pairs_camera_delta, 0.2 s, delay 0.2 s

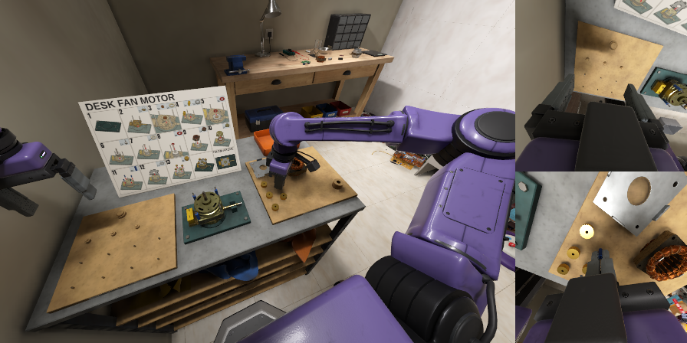R 73 41 572, 0 70 72, 41 -66 64, 7. L -415 59 361, 0 70 72, 92 -28 27, 94. Base. Head -23 46. Camera 478, 0 -70 -72

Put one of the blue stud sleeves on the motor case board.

R: position x=+0 y=+0 z=+0 rotation rx=+0.0 ry=+0.1 rz=+0.0 grip=+11 | L: position x=+0 y=+0 z=+0 | base forward=+0 left=+0 turn_left=+0.0
